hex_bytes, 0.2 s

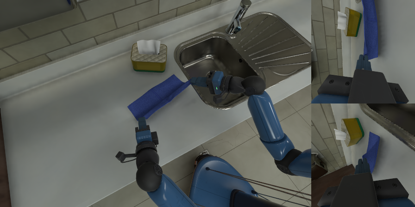R 176 570 341, -76 51 40, 45 86 -24, 2. L -50 569 156, -16 51 85, 9 86 -50, 2. Camera 698, 1 93 38, 100 -1 0

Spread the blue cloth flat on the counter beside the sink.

7779987997717CB7CCFE488B97B7AF755834828FFF
